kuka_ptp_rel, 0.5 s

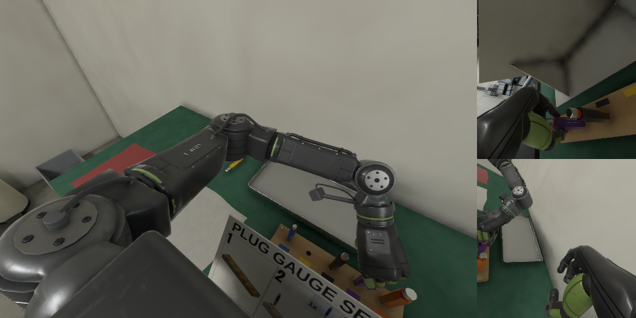R joints 121 84 -102 104 121 -66 -32, 433 -342 305, 11 13 -98, 63 76 18, 17, tips 17 24 106, 17 69 107, 6 43 74, -10 40 66, -22 39 59. L joints 76 12 -89 90 117 -65 -100, 345 -116 103, 10 -39 -92, 94 34 -4, 7, tips 15 -32 124, 15 -64 125, 7 -45 63, -10 -43 56, -22 -42 51. Torso joints 464. Base. Camera 87 45 583, 55 41 -73, 60 -80 0

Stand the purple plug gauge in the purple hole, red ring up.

L: GRIP(11.3)
L: SET_thumb({thumb_x -2.2, thumb_y 22.6, thumb_z 7.1})
L: SET_index({index_x -3.5, index_y -22.5, index_z 6.7})
